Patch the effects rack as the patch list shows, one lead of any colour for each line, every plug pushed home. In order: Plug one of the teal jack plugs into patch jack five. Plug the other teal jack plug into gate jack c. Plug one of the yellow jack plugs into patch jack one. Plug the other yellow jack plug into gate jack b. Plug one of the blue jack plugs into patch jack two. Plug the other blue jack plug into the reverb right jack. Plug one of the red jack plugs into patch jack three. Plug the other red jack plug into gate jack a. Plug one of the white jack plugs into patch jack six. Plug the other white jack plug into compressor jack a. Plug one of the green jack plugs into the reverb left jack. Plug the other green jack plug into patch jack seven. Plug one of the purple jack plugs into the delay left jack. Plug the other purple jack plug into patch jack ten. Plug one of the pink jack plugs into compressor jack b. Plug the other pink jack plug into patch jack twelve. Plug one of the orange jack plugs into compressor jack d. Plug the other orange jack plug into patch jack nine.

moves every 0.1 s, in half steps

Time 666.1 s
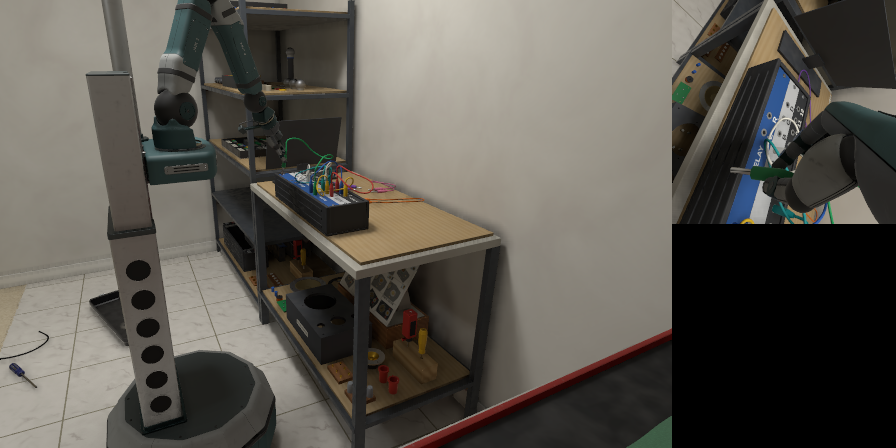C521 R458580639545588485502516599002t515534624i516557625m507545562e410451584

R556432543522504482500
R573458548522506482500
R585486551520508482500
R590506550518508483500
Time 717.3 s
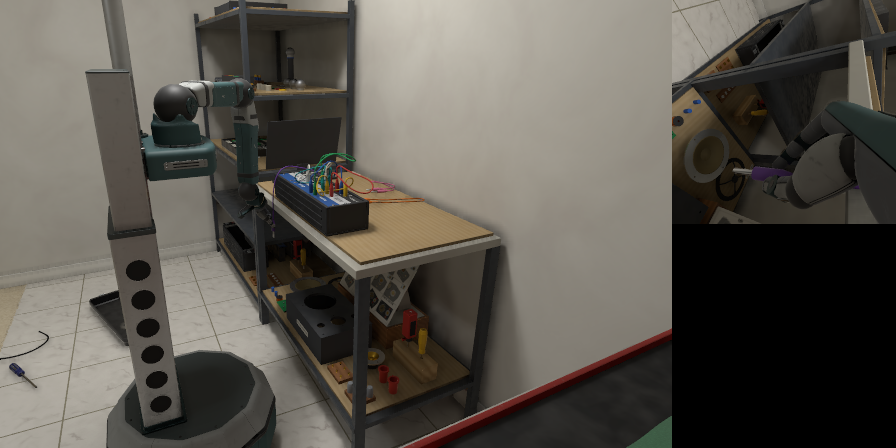C521 R437661681552584515471501596001t515535624i516558625m506543572e420526643

Ri504477490m500500497
Rm500500497
Rm500500497
Rm500500497
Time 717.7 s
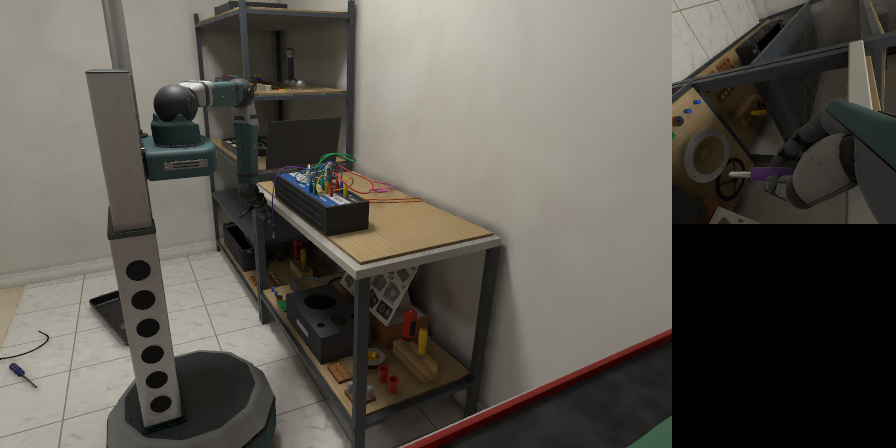C521 R437661681552584515471501596000t514536624i520558626m506543569e420526643

hold
Rt506520492i500480491m500500497
Rt507515495i498486494m500500497
Rt508510497i497491496m500500497
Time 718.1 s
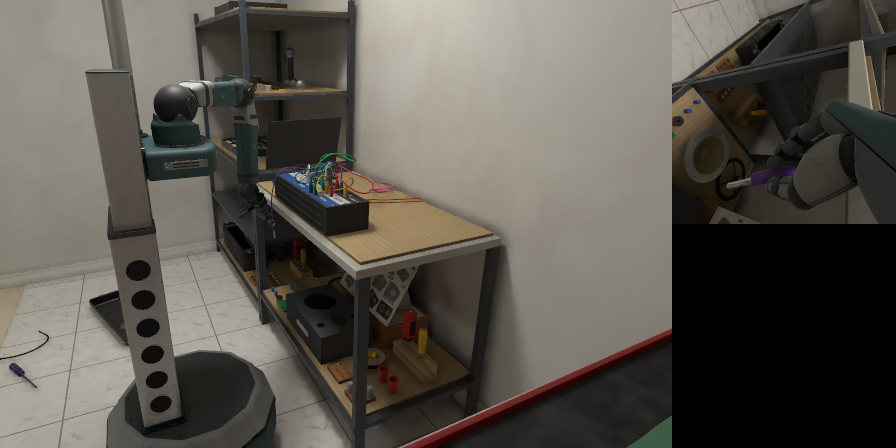C521 R437661681552584515471501596000t512537623i522556625m507544566e420526643

Rt506508498i497491497
Rt501504499i502495499m500500501
Rt496500499i504499500
Rt496498499i504501499
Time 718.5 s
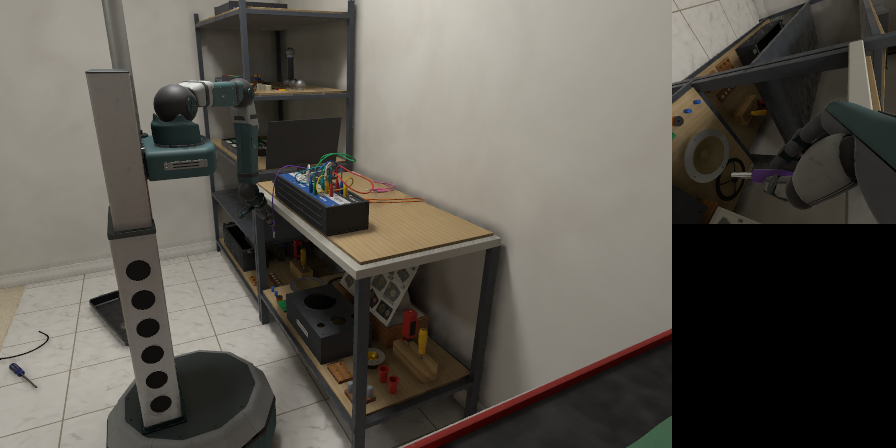C521 R437661681552584515471501596000t515535624i518558626m507543565e420526643

Rt498496499i503503499
Rt501493500i500508500m500500504
Rt502494501i497507501m500500506
Ri495505501m500500506
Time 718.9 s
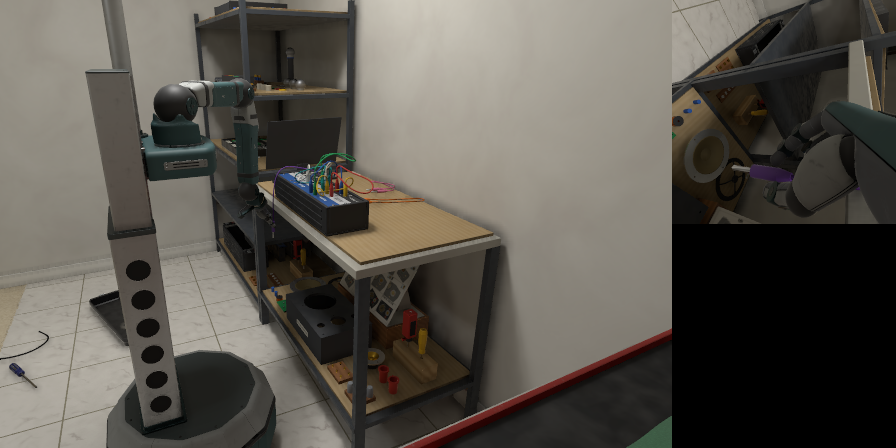C521 R437661681552584515471501596009t513529624i520564625m507543569e420526643

Rt502498501m500500505
Ri497501499
hold
Ri499500500
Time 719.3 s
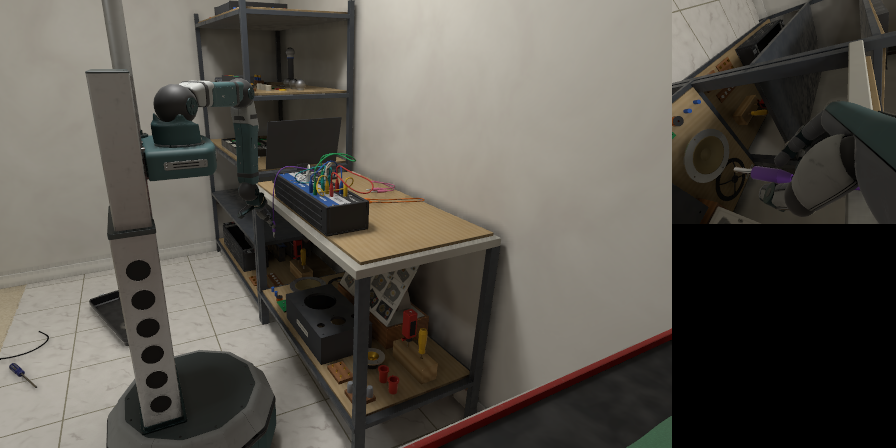C521 R437661681552584515471501596012t515527625i516566625m507543574e420526643

hold
hold
R502500500
R504500501
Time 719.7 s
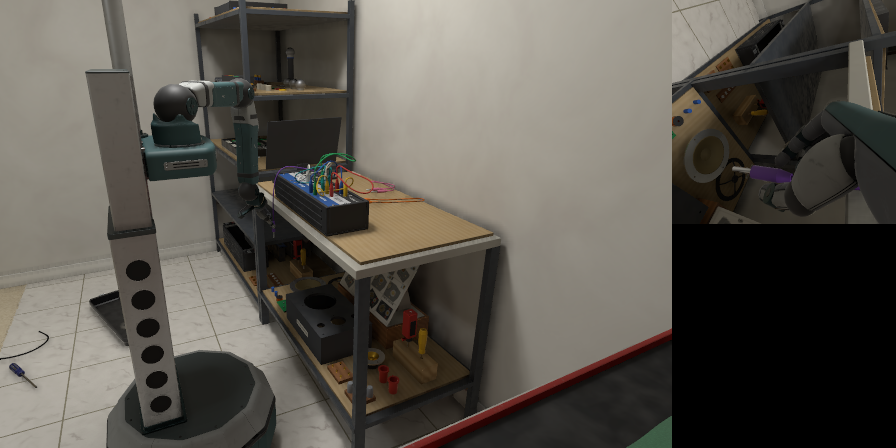C521 R437661681552584515471501596013t515527625i516566626m507543574e420526642

hold
hold
R500500500500500502500
hold
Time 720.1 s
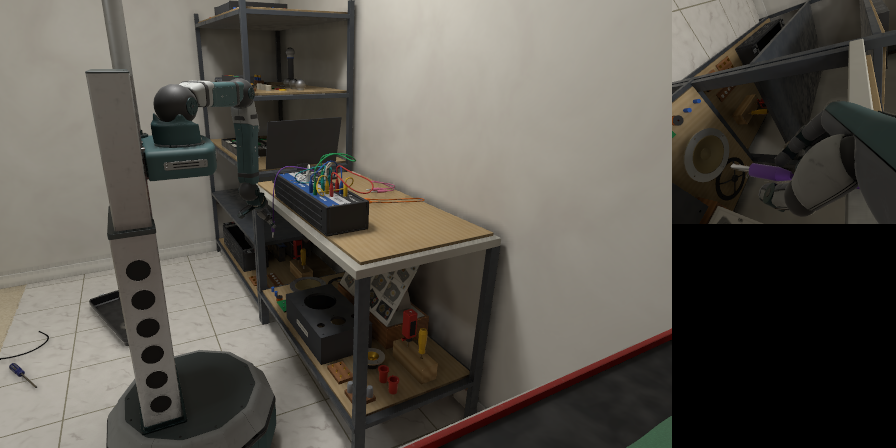C521 R437661681552584514471501596013t515527625i516566626m507543574e420526642

R502500500500500500500
hold
hold
hold
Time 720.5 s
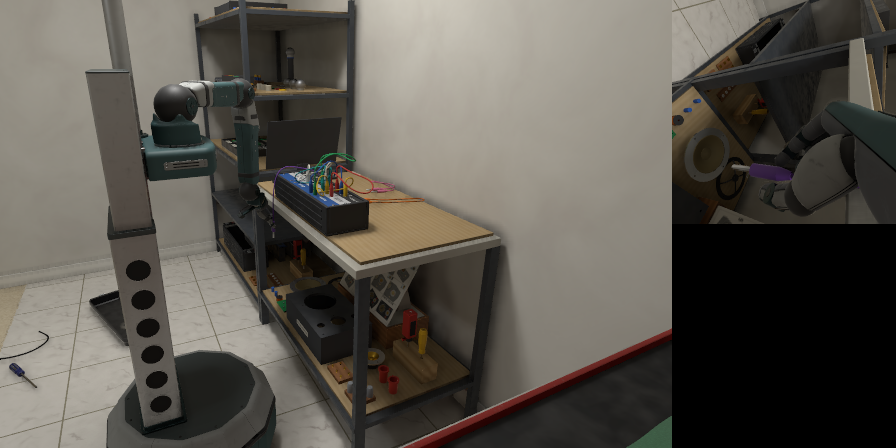C521 R438661681552584514471501596013t515527625i516566626m507543574e421526642

hold
R500502498
R502504498
R502504498
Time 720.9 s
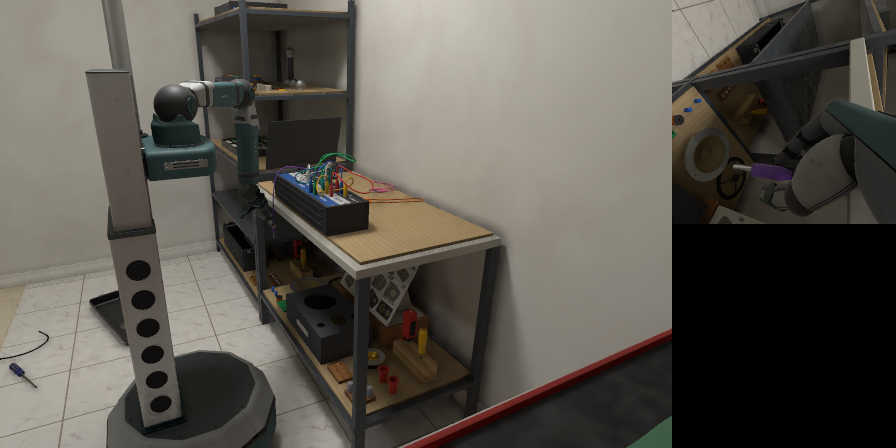C521 R438661681552584514471501596013t515527625i516566626m507543574e421526642

hold
hold
hold
Rt500506500i500494500
hold
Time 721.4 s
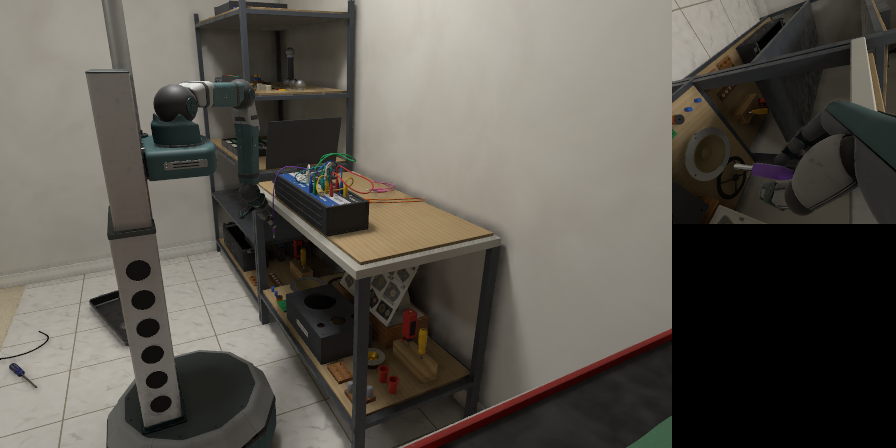C521 R438662680552584514471502596009t515530625i516564626m507543574e421526642

Rt500506500i500494500
Rt500505500i500493500
Rt500505500i500494500
Rt501504498i501494498
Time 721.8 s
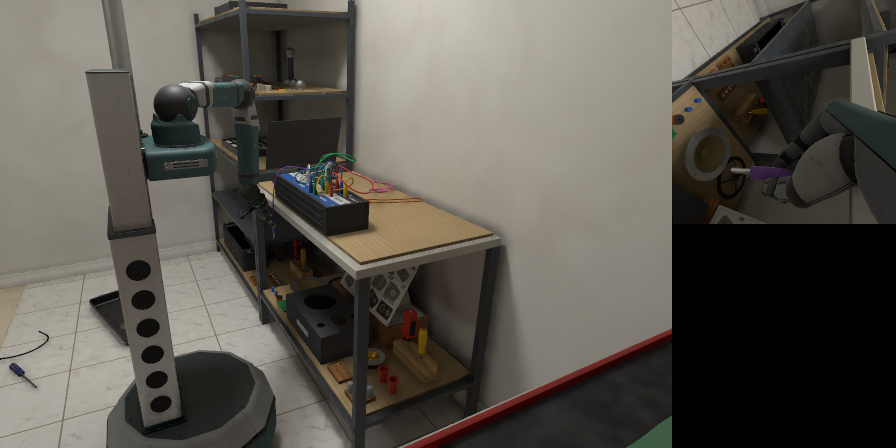C521 R438662681552584514471501596003t515534625i515559627m507543574e421526642

Rt501513495i502487494m500500498
Rt502521491i504479490m500500497
Rt502524491i504478490m500500497
Rm500500497
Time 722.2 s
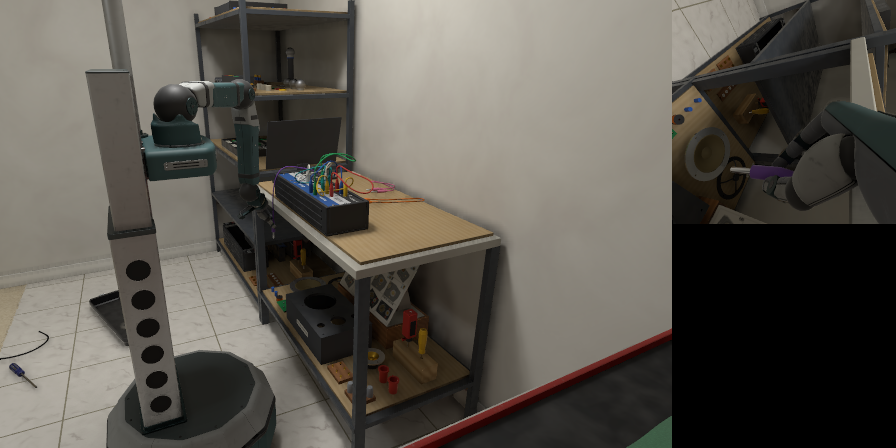C521 R438662681552584514471501596000t515535624i517558625m507543571e421526642

Rt502522491m500500497
Rm500500497
Rt504522491m500500497
hold
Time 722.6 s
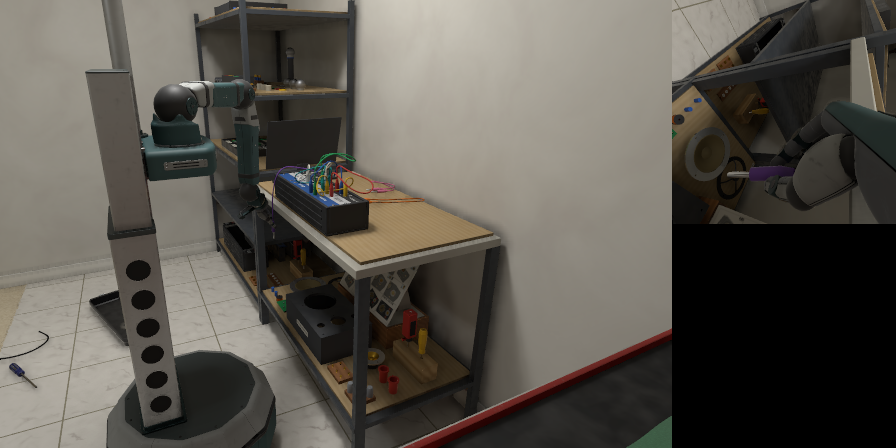C521 R438662681552584514471501596000t514536624i519558626m507543567e421526642

Rt504522492i502477490m500500497
R487484493
R471464484500496502500
R465442482500494502500m500501498
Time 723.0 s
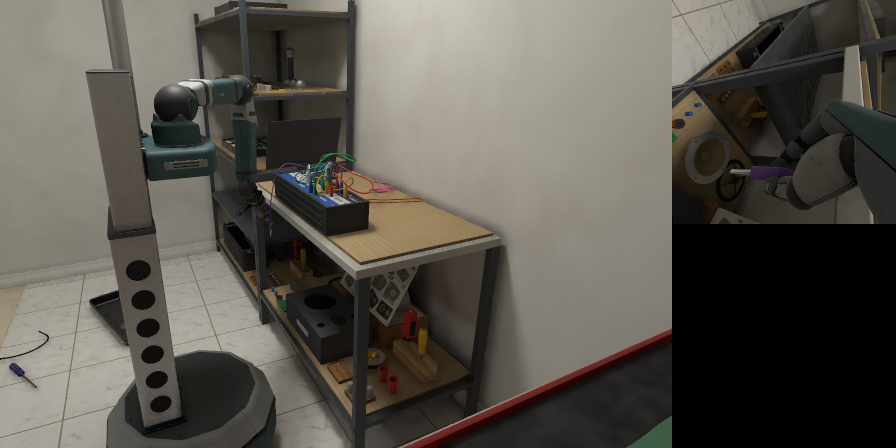C521 R435658679551585515470501595000t514535624i516558625m507544565e419523643

R472428486
R482418490498498502500
R484412490497500503500
R483406492497500503500
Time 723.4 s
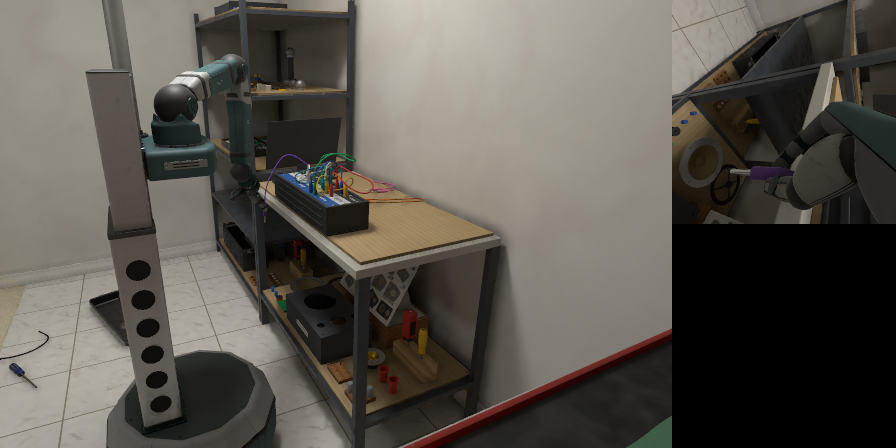C521 R430640676549586515468502595001t514535624i516558625m507545563e416506641

R483402492497500503500
R487398493
R487396493498500502500
R489394494500500502500
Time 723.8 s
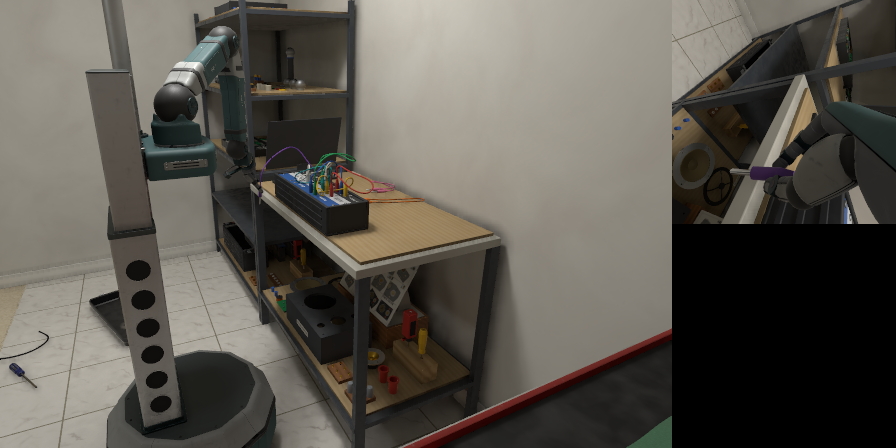C521 R426619675547587514468502595001t514535624i516558625m507545563e412485633

R491392494
R493390494500500502500
R493388494502500502500
R491388496
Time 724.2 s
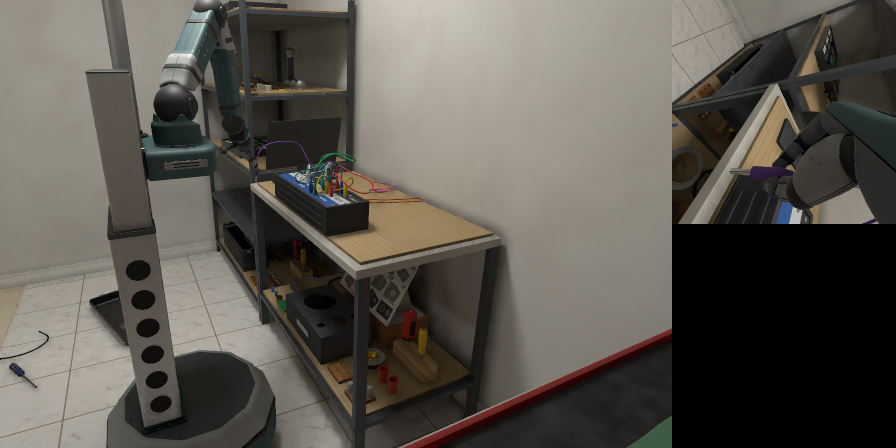C521 R425596674546587515468501595001t514535624i516558625m507545563e407466617

R491388496
R491386494500500502500
R491386494
R489386494500498502500
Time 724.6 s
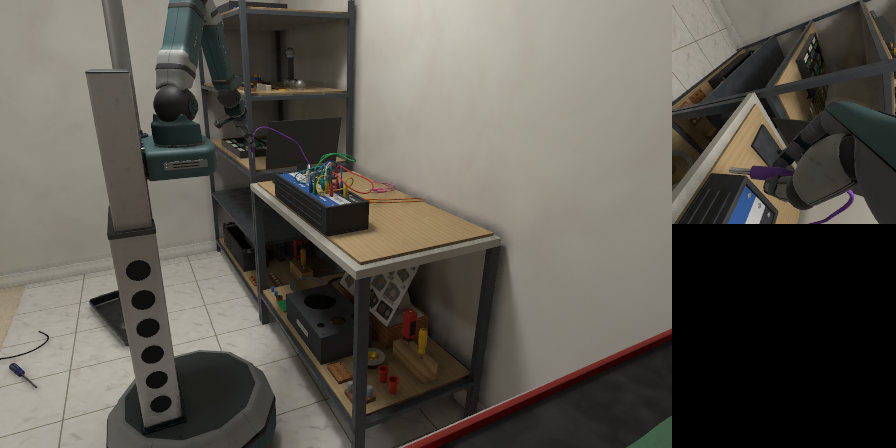C521 R423576673545588515468500595001t514535624i516558625m507545563e401451596

R489386494498498502500
R487386493498498502500
R485386493498498502500
R485386493496496501500
